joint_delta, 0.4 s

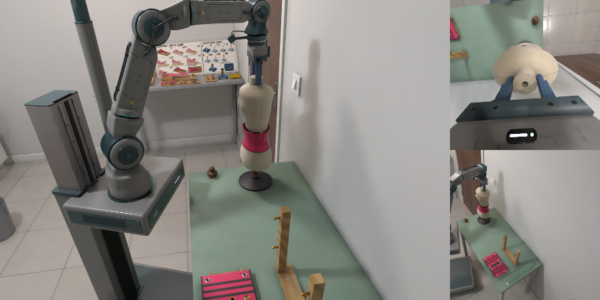R joints -48 19 -11 75 3 87 16, 451 325 1259, 0 -1 -100, -36 93 -1, 49. Torso joints 569. Base. Camera 594 -722 1569, -22 84 -50, 97 23 -5

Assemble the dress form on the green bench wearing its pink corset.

R500500501516500484501490 B500500500
